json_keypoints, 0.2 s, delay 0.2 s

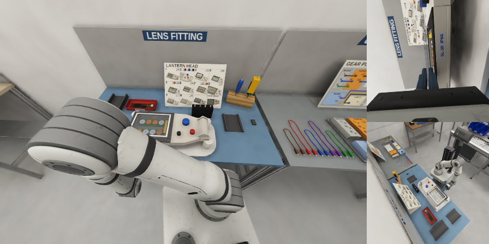R 349 285 101, 98 -20 -6, -6 2 -100, 4. Base. Head -8 51. Camera -1 140 641, 62 -9 -78, -14 -99 0
{"arm": {"points": [232.0, 309.0, 108.0, 350.0, 285.0, 112.6, 348.7, 285.5, 89.0]}, "base": [0.0, 0.0, 0.000], "head": [-0.141, 0.890]}

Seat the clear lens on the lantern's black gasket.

{"arm": {"points": [231.9, 309.3, 101.8, 349.8, 285.4, 106.7, 349.0, 285.7, 86.7]}, "base": [0.1, 0.1, 0.000]}
